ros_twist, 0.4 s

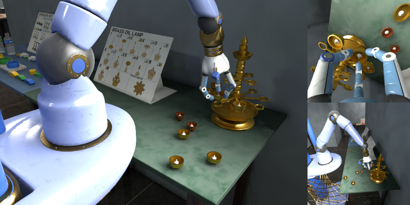R 537 -139 139, 20 -13 -97, 8 99 -11, 35, tips 0 -25 145, 23 14 146, -22 13 146. Base. Camera -232 -447 500, 71 54 -44, 61 -80 0

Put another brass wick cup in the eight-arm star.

twist: {linear: {x: 0.003, y: 0.001, z: -0.043}, angular: {x: 0.00, y: 0.00, z: 0.00}}
gripper: {position: 0.021}
thumb: {thumb_x: 0.000, thumb_y: 0.000, thumb_z: 0.000}
index: {index_x: 0.000, index_y: 0.000, index_z: 0.000}
middle: {middle_x: 0.000, middle_y: 0.000, middle_z: 0.000}
cmd_vel: {linear: {x: 0.000, y: 0.000}, angular: {z: 0.000}}
